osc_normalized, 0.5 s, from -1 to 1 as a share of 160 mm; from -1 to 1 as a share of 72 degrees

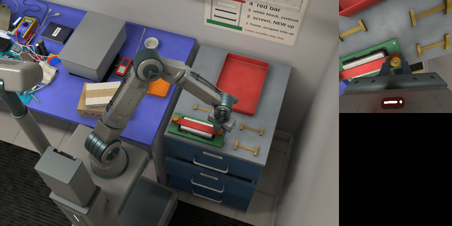R 389 -370 60, 0 -1 -100, -15 -99 0, 28. Base. Camera -461 -603 1689, 44 25 -86, 43 -90 -4

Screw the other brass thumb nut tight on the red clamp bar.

[0.004, 0.003, 0.000, 0.001, 0.000, -0.004, 0.28, 0.000, 0.000, 0.000]
